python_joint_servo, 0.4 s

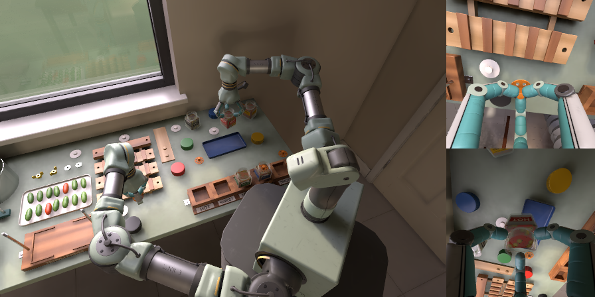R joints 121 60 -117 94 -110 108 48, 484 -402 147, 0 0 -100, -62 78 0, 48, tips 0 -31 134, 28 16 133, -28 16 133. L joints 93 18 -88 73 -126 114 -73, 587 94 78, 0 0 -100, 0 -100 0, 7, tips 0 11 132, 10 -6 132, -10 -6 132. Torso joints 260. Base. Camera 73 360 929, 32 -56 -76, -86 -50 1
right.servo_j([2.119, 1.039, -2.045, 1.644, -1.914, 1.891, 0.833])
right.gripper.move(0.048)
right.move_thumb(0.000, -0.031, 0.134)
right.move_index(0.028, 0.016, 0.133)
right.move_middle(-0.028, 0.016, 0.133)
left.servo_j([1.617, 0.322, -1.545, 1.271, -2.200, 1.982, -1.269])
left.gripper.move(0.007)
left.move_thumb(0.000, 0.011, 0.132)
left.move_index(0.010, -0.006, 0.132)
left.move_middle(-0.010, -0.006, 0.132)
torso.move(0.260)
base.move(0.000, 0.000, 0.000)

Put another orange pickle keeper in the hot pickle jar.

right.servo_j([2.070, 0.946, -1.958, 1.858, -1.866, 1.828, 0.839])
right.gripper.move(0.033)
right.move_thumb(0.000, -0.018, 0.127)
right.move_index(0.008, 0.006, 0.122)
right.move_middle(-0.008, 0.006, 0.122)
left.servo_j([1.629, 0.319, -1.542, 1.268, -2.200, 1.999, -1.232])
left.gripper.move(0.000)
left.move_thumb(0.000, 0.007, 0.129)
left.move_index(0.002, -0.001, 0.126)
left.move_middle(-0.003, -0.002, 0.127)
base.move(0.000, 0.000, 0.001)
